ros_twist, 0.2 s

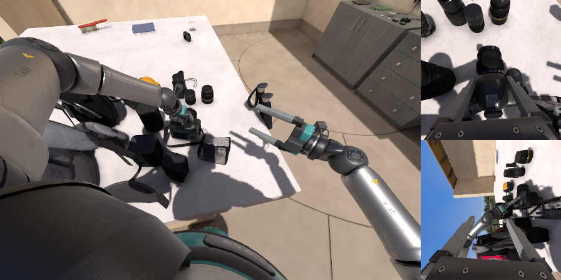R 407 7 319, 30 95 -8, -17 -3 -98, 74. L 490 318 119, 44 7 -90, 18 -98 1, 72. Camera 78 26 651, 53 20 -82, 36 -93 0

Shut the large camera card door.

right_twist: {linear: {x: 0.000, y: 0.000, z: 0.000}, angular: {x: 0.00, y: 0.00, z: 0.00}}
right_gripper: {position: 0.074}
left_twist: {linear: {x: 0.047, y: 0.008, z: -0.051}, angular: {x: 0.02, y: -0.15, z: 0.00}}
left_gripper: {position: 0.062}
